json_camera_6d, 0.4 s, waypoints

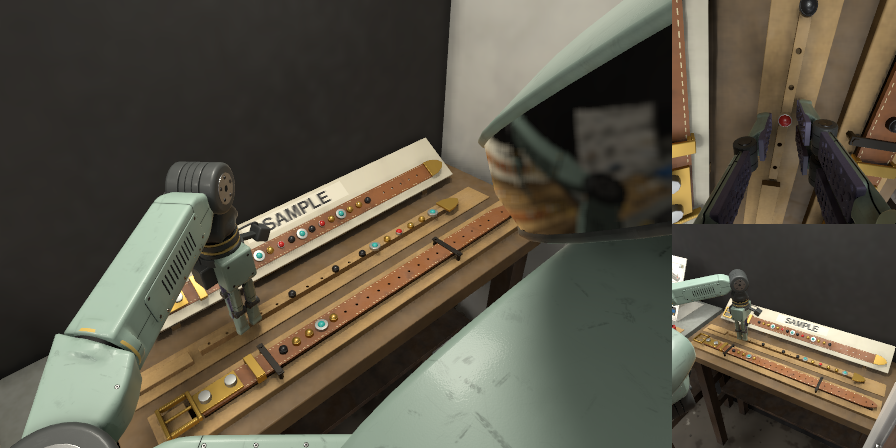R -156 147 742, 8 79 60, 73 36 -58, 23. Base. Camera 576, -8 -79 -60
{"arm": {"position": [-0.156, 0.147, 0.742], "rotation": [0.678, -0.489, 0.548, 0.730, 0.363, -0.580], "gripper": 0.023}, "base": [0.000, 0.000, 0.000]}

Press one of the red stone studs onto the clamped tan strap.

{"arm": {"position": [-0.156, 0.150, 0.744], "rotation": [0.676, -0.491, 0.550, 0.732, 0.362, -0.577], "gripper": 0.000}, "base": [0.000, 0.000, 0.000]}
